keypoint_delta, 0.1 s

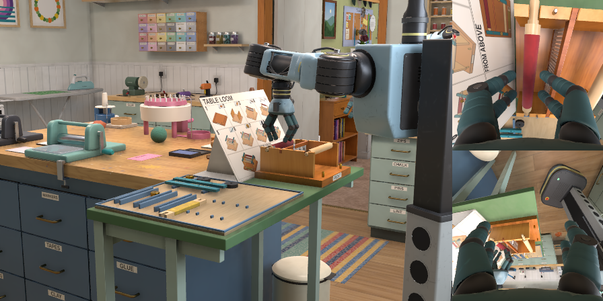R 495 247 2011, -34 88 -34, 71 0 -70, 112, tips 19 -66 131, 19 66 131, -19 66 131, -19 -66 131. L 184 310 1893, -1 100 -1, 86 0 -51, 35, tips 19 26 131, 19 -26 131, -19 -26 131, -19 26 131. Base. Camera 435, 0 18 98, 100 0 0

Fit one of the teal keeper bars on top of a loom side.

R499500499501500501501500501t500500500i500500500r500500500 L459482459510499512491499490t500499500i500499500m500500500r500500500 B500500500
